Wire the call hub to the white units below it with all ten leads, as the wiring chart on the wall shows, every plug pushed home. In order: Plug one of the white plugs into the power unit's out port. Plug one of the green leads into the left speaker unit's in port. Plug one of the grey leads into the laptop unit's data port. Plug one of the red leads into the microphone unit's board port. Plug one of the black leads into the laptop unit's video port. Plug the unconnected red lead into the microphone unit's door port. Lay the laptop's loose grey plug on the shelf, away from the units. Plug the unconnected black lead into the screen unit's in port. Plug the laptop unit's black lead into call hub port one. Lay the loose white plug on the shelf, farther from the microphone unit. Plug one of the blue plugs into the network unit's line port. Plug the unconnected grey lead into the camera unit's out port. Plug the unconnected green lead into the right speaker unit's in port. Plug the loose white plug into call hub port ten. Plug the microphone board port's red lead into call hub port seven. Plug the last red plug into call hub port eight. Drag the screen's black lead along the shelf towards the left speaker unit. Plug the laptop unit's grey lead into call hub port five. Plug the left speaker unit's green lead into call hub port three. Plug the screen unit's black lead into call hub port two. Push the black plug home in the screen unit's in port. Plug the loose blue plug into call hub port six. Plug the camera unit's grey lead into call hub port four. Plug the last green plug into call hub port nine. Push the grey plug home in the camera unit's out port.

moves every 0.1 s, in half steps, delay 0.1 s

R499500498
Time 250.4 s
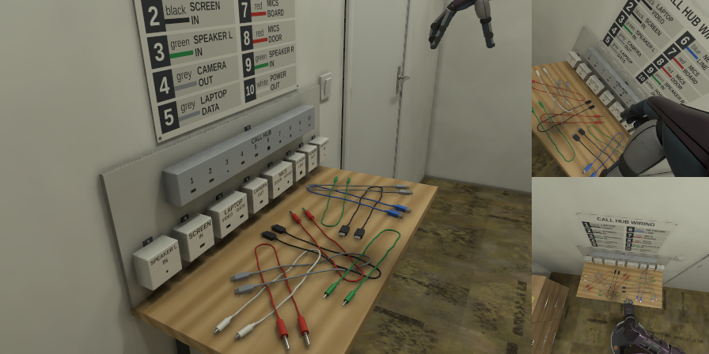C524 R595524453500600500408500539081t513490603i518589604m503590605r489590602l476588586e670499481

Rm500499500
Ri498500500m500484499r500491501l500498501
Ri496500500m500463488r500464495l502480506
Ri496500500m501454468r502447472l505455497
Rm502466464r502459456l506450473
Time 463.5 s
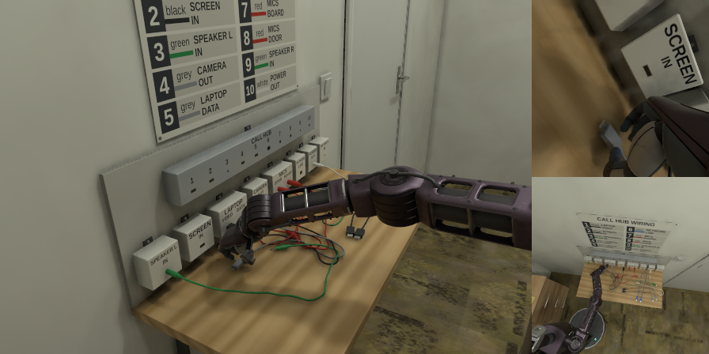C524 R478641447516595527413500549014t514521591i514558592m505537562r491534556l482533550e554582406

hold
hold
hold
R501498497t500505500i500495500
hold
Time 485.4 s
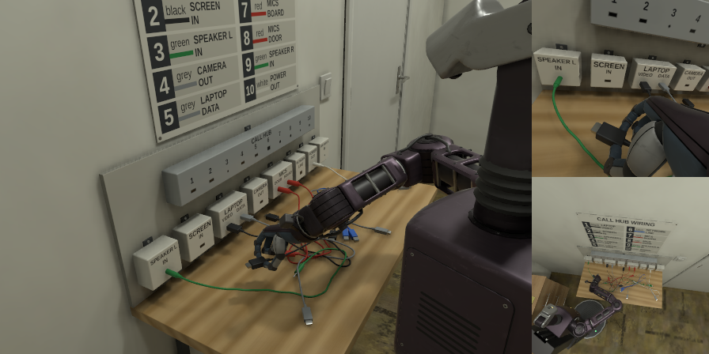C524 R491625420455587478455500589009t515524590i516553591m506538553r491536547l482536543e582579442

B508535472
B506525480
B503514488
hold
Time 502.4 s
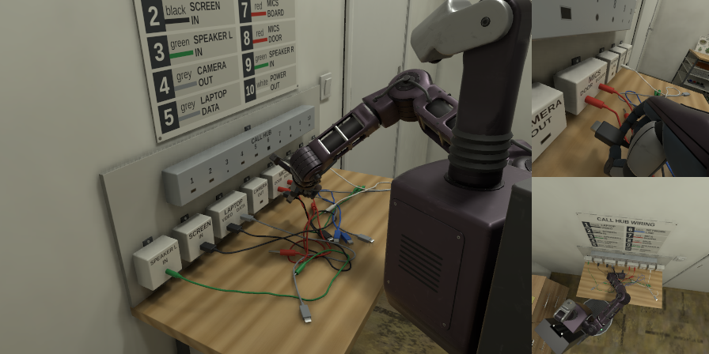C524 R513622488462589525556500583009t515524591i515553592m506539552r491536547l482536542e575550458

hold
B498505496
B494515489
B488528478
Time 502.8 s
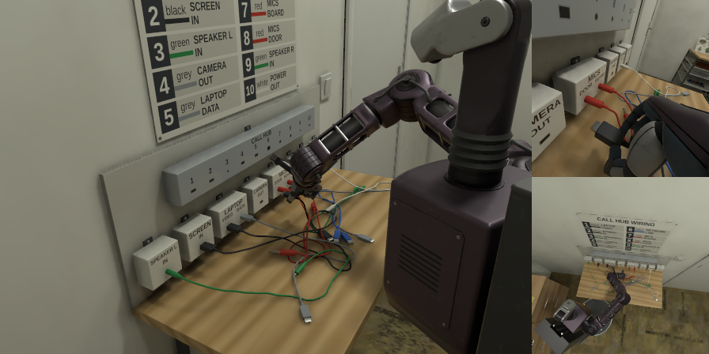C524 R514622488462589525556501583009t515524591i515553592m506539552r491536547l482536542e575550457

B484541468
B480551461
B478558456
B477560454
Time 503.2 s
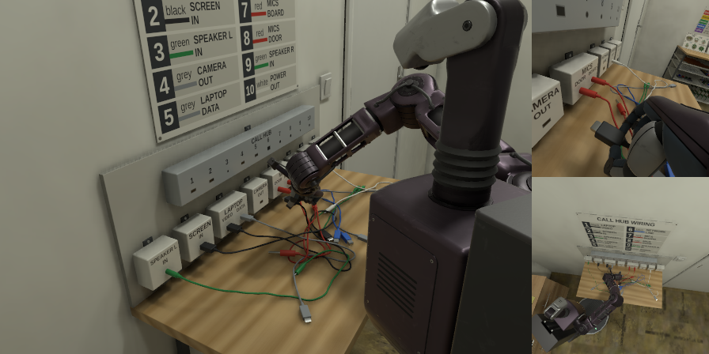C524 R513622478465589529563500577009t515524591i515553592m506539552r491536547l482536542e572549444

B478558455
B480553459
B483544466
B487532475
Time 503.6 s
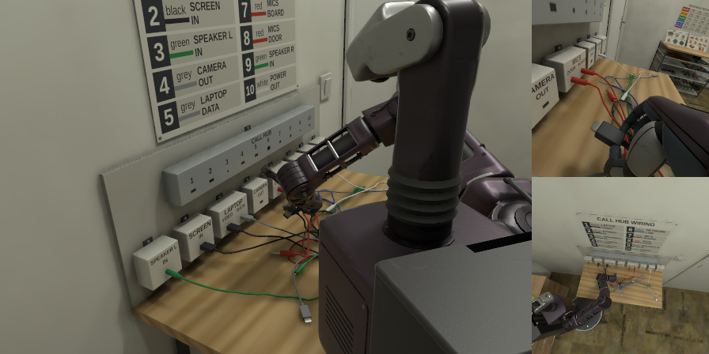C524 R512621465468589533573500569009t515524591i515553592m506539552r491536547l482536542e566550425

B493519485
hold
hold
hold
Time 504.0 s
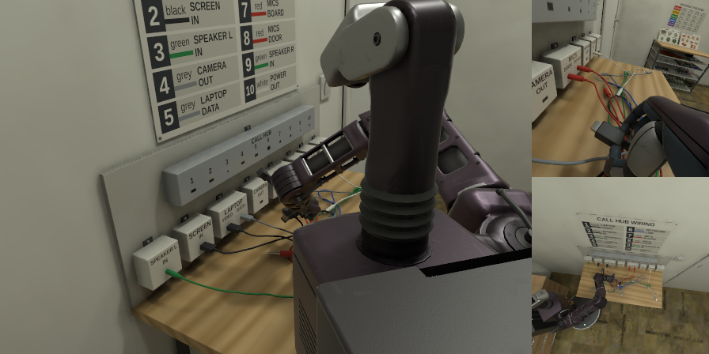C524 R511622462470589534575500566009t515524591i515553592m506539552r491536547l482536542e563550418

hold
Rt500512494m500499501
hold
hold
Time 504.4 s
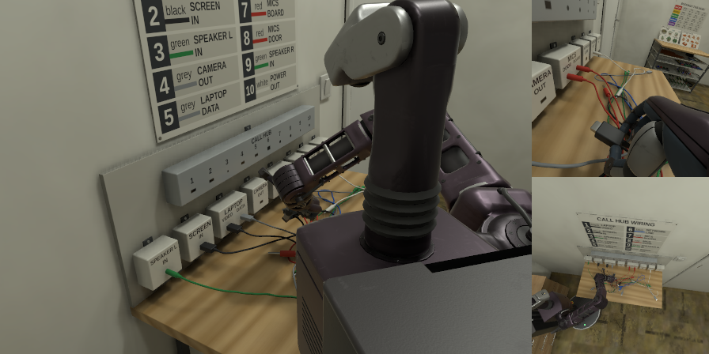C524 R512622463470589534575500566009t515524591i515553592m506538552r491536547l482536542e563550418

hold
R491492495500498500500
R454458478500492500500
R394402440498478501500
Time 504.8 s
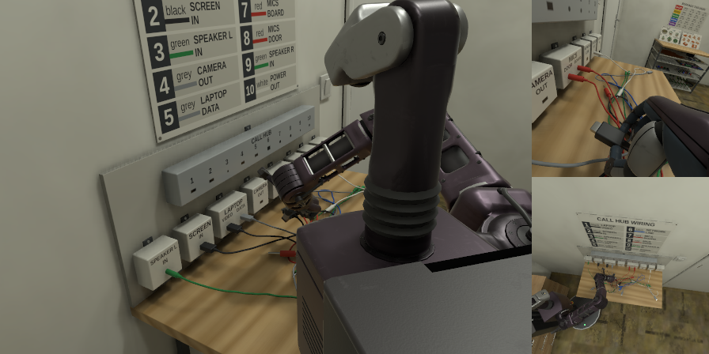C524 R511621462469589534574500567009t514524591i515553593m506538553r491536547l482536542e563549418

R343354389496464497500
R337348349494456492500e410406432
R369380345494458487500t501515493i503485491e420418430
R424432392495472489500t502517491i504482488e450450451
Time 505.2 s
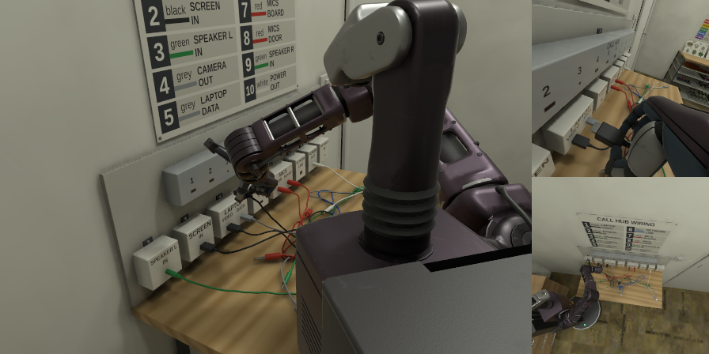C524 R485597444465590525559501581009t514524591i515553593m506538553r491536547l482536542e550535409

R471474454t503520489i504480486
R496494491t504522488i503478484
Rt504524486i505476482
hold
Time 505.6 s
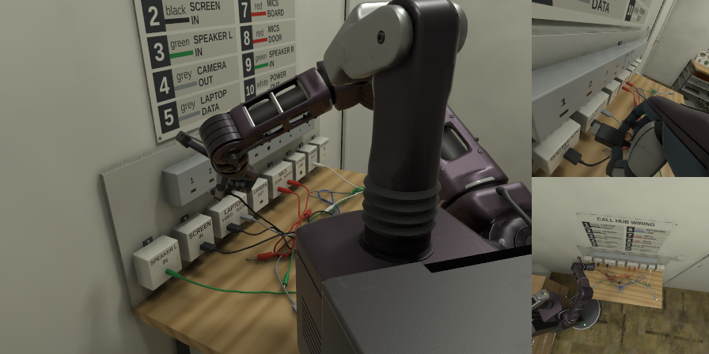C524 R476589430467592519549500587009t513524591i515553593m506538553r491536547l482536542e543529403

Rt505524485
Ri505476481
hold
hold
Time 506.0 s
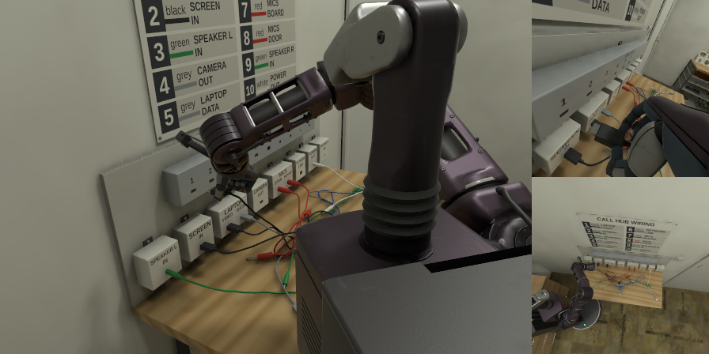C524 R476589430466592519549500587008t513524591i515553593m506538553r491536547l482536542e543529403

hold
hold
hold
hold
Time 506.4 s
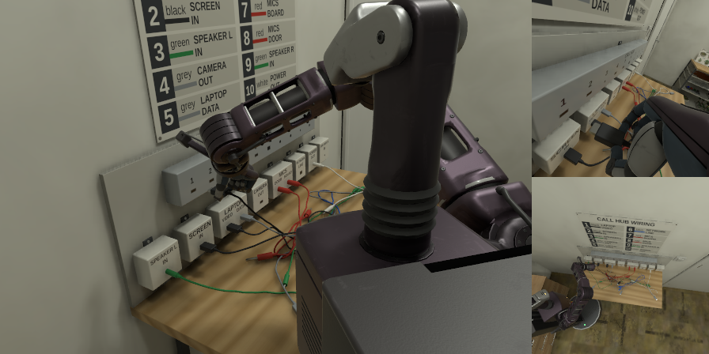C524 R476589430466592519549500587008t513524591i515553593m506538553r491536547l482536542e543529403

hold
R490506502501506502500
R480514509501514502500e466508489
R469520515504522503500e448512483
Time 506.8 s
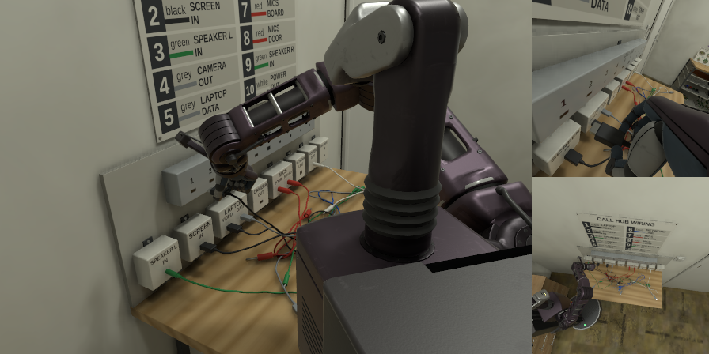C524 R475589430466592519550500587008t513524591i515553593m506538553r491536547l482536542e542529403

R464520517504524503500e441514479
R465516519503518501500e449520486
R470508516e465518492
R483502510t504523486i505477483
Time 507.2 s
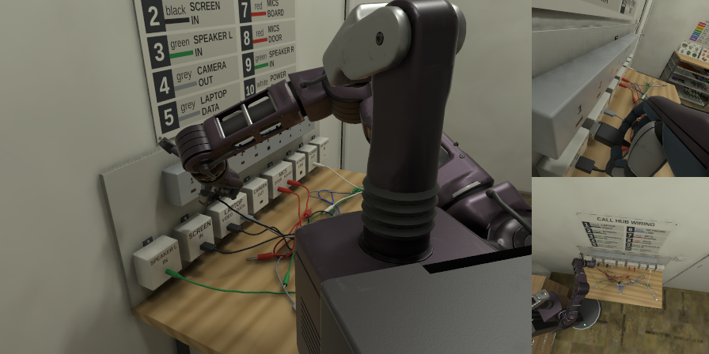C524 R468593435469591525562500578008t513524591i515553593m506538553r491536547l482536542e532532400

R494500501501500502500t504518490i504481487m500501499r500501499
Rt503513493i503485491
R501496497t502512494i503487492
hold
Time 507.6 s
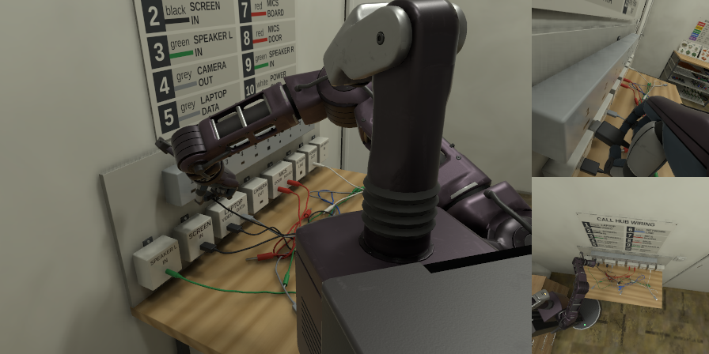C524 R467594435468591526563500578009t515524591i514553593m506538552r491536546l482536542e530534399

hold
hold
hold
hold
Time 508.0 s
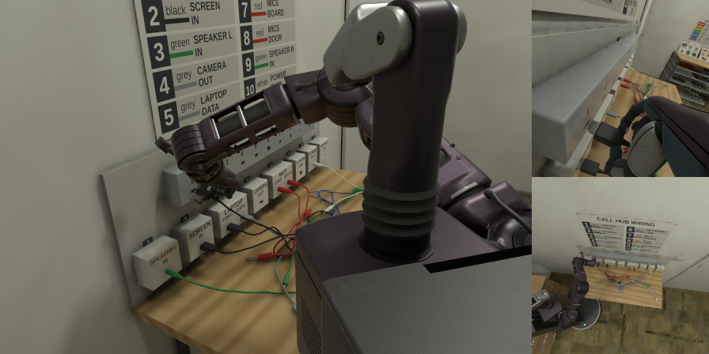C524 R467593436468591526562500578009t514524591i517553593m506539552r491537546l482536542e530534399

hold
hold
R495502503500502500500
R492504506498504501500
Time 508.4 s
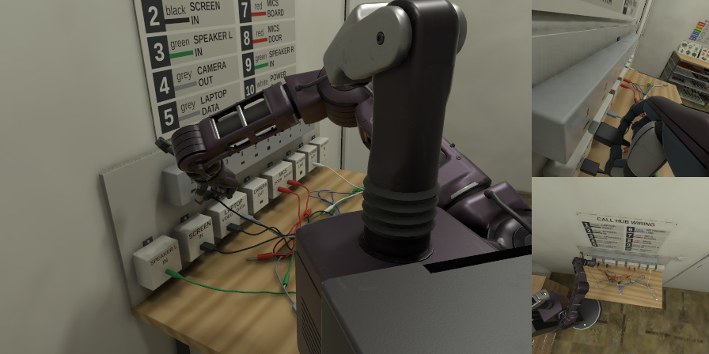C524 R466593436468591526563500578009t514524591i517553593m506539552r491537546l482536542e530534399

R488502508
R487500506
hold
R494500501t504514494i501485491m500499501r500500501
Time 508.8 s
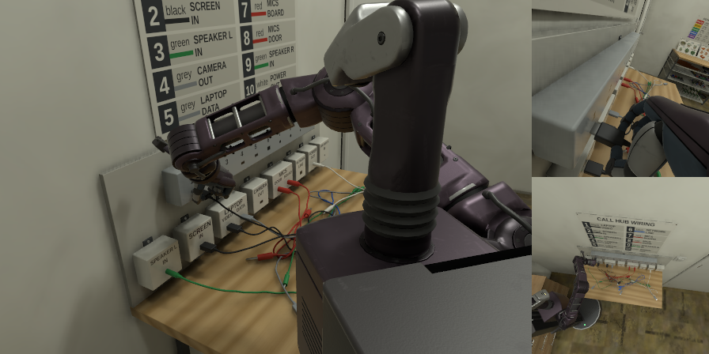C524 R465594437468591525564501577009t513524590i517553593m506539552r491537546l482536542e528536399

Rt504517492i501483489
Rt505519490i503481487
Rt505522488i504479485
Rt505524486i504477483
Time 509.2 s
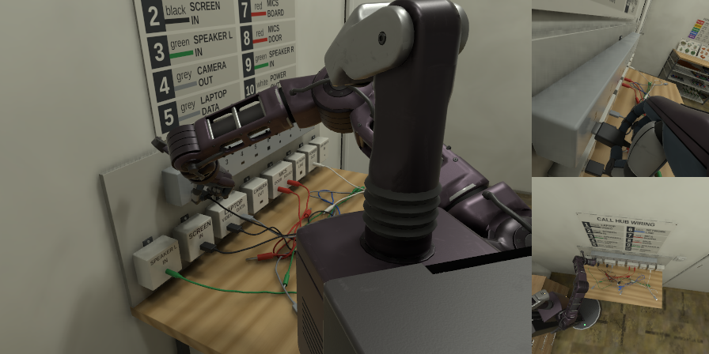C524 R464594437468591525564501577009t513524591i515553592m506538553r491536547l482536542e528536399

Rt505525485i505477482
hold
hold
hold
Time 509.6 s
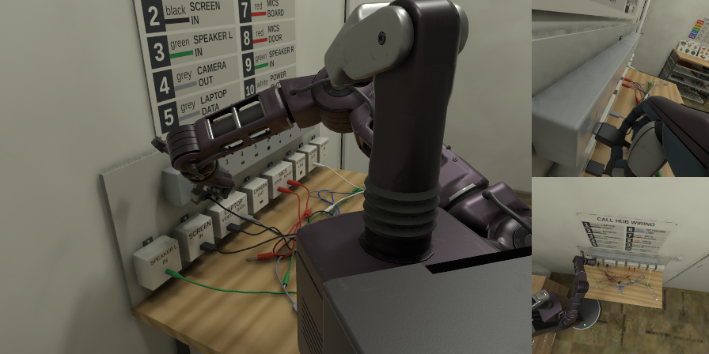C524 R464594437468591525564501577008t513524591i515553592m506538553r491536547l482536542e527536399

hold
hold
hold
hold
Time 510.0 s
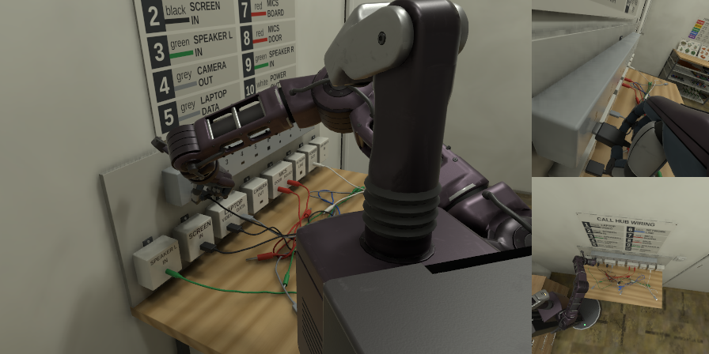C524 R464594437468591525564501577008t513525590i515553592m506538553r491536547l482536542e527536399

hold
hold
hold
Rt506523486
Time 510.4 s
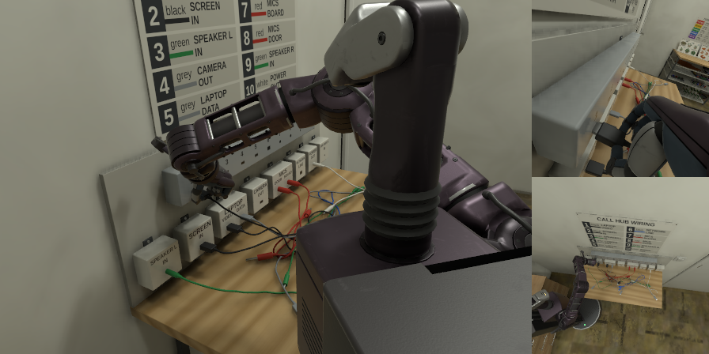C524 R464594437468591525564501577008t513525590i515553592m506538553r491536547l482536542e527536399

hold
hold
R499496503503498496500
R498492505506490495500
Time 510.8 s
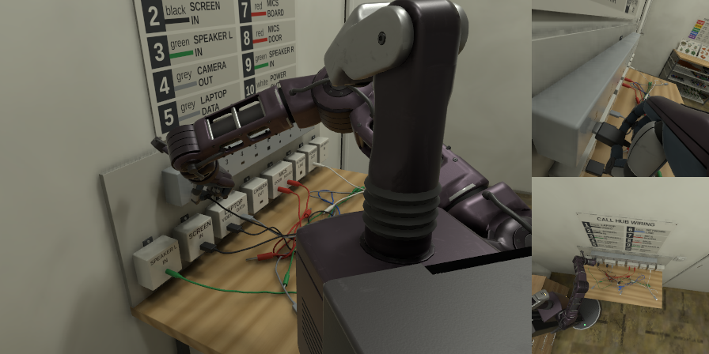C524 R464594437468591525563501577008t514525590i515553592m506538553r491536547l482536542e527536399

R498492505506490495500
hold
R494498505
R486500509500504500500
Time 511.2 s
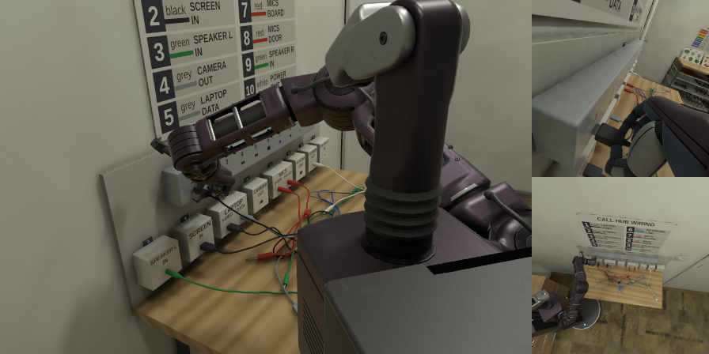C524 R465593437469591527559496580008t514525590i515553592m506538553r491536547l482536542e528535399

R481500511499506503500
R476502514499508503500
R477502511
Rt505523486
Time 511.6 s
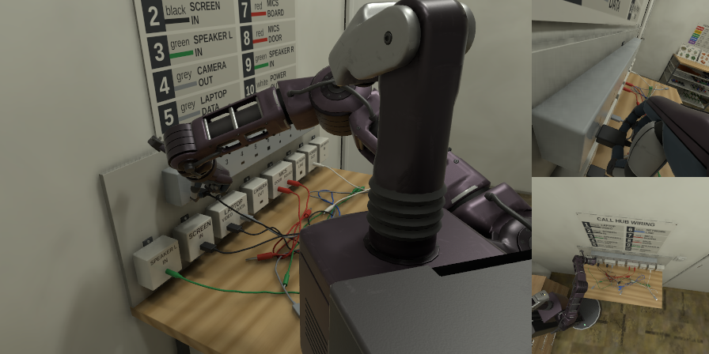C524 R463593438469591527563498578008t512525590i515553593m506538553r491536547l482536542e526537398

R486502507
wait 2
R487502506t506522487i506476483
R491502504t503511495i503487493
R495502503t500499500i500499500
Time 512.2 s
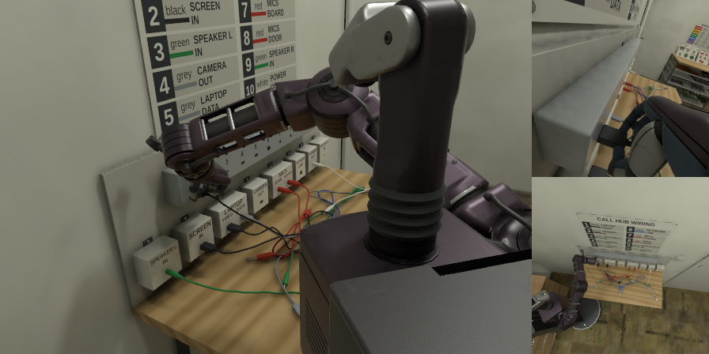C524 R462593438470591528563498577008t511526590i514554593m506538553r491536547l482536542e525537398

R497502499t500497500i500502500
R499500498t500495500i499504499e503492496
R501500497t501492501i499507499m500499503r500499502l500499502e500492496
R505498496t502496501i499506499m500499506
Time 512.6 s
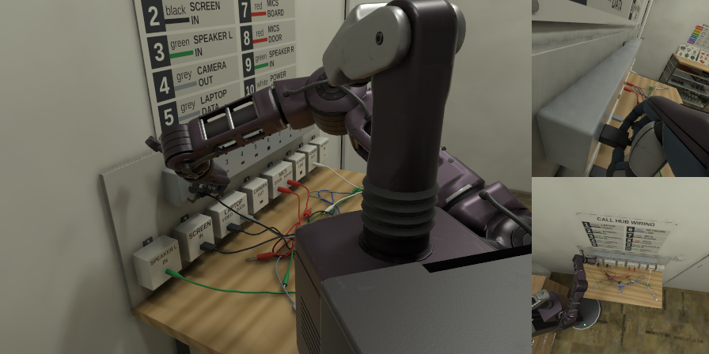C524 R462593439469591528563498578013t511522590i514557592m506537553r491536547l482536542e525536398

R519492484i499503499m500499506r500498505l501498505
R538486473i500500499m500500505r500500504l501498504
R561476460t501500500i500499500m500500504r500500502l500499504
R574472451i500499500r500500502l500500503e564442490
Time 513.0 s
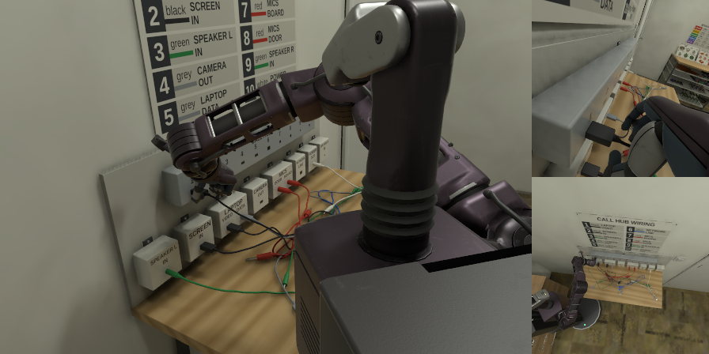C524 R467591435469591528563498578018t513519591i514561591m506536560r492535552l482533547e528533398

R569474454e558448486
R553482463497502499500r500500502e544462486
R528490480
R509496491r500500501
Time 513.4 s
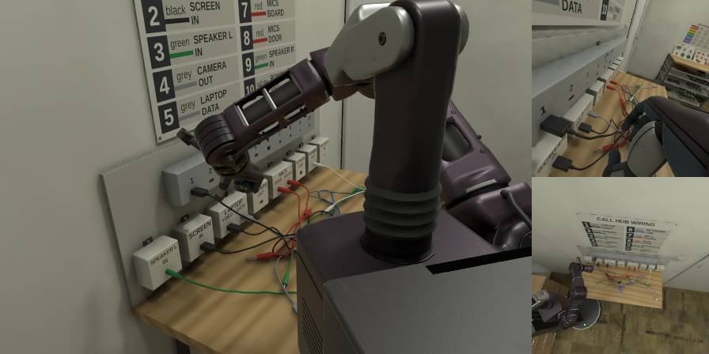C524 R479587427469591528563498578018t514518591i514561591m506536562r492535554l482533550e540523396

hold
Rr500499501
hold
hold
R500500500
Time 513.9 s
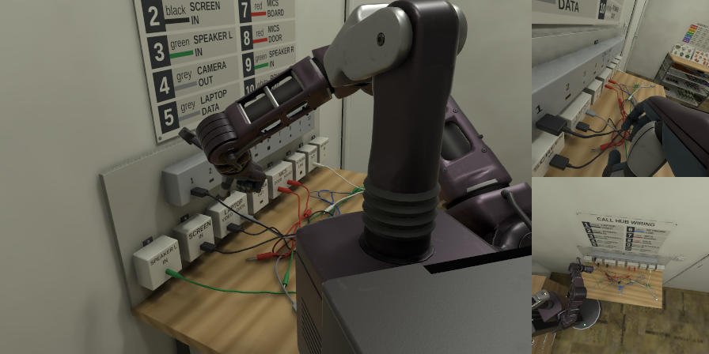C524 R480586427470591527563498577017t514519591i514561591m506536562r492534555l482533550e541522395

hold
R501500502
R500500500
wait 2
Rt500499501i500501502
Rt501495507i499507508
Rt500485513i498517513
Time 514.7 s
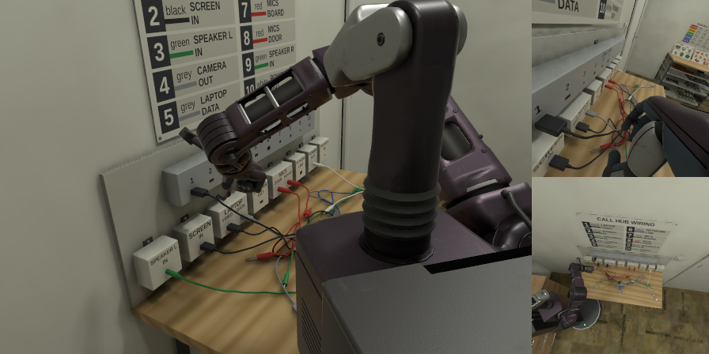C524 R480587427470591527563498577019t514518591i514562593m506536562r492534555l482533550e541522395

Rt501476511i499522509
Rt499479505i500517503
Ri501510499
Rt499494499
